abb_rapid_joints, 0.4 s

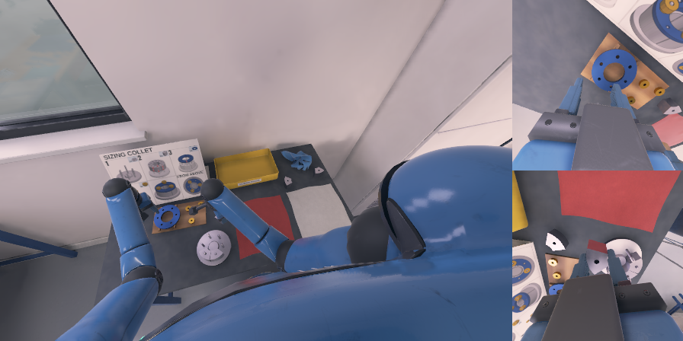R joints -31 9 103 0 -111 110, 428 -11 132, 1 0 -100, -98 -19 -1, 37. L joints 8 22 82 0 -103 6, 562 280 117, 1 0 -100, 24 -97 0, 54. Torso joints 810. Base. Camera 98 -28 876, 54 -22 -81, -38 -92 0
T_ROB_R: MoveAbsJ [-30.6,9.0,102.9,-0.1,-111.5,109.7], vmax, fine, tool0;
T_ROB_R: g_MoveTo 36.8;
T_ROB_L: MoveAbsJ [7.7,21.6,82.2,0.1,-103.4,6.2], vmax, fine, tool0;
T_ROB_L: g_MoveTo 53.8;
Set_torso [810.4];
Set_base [0.0,0.0,0.0];

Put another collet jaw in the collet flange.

T_ROB_R: MoveAbsJ [-40.6,11.7,99.1,0.2,-110.9,125.9], vmax, fine, tool0;
T_ROB_R: g_MoveTo 26.7;
T_ROB_L: MoveAbsJ [7.7,21.5,82.3,0.1,-103.4,6.2], vmax, fine, tool0;
Set_base [0.0,-0.3,0.0];
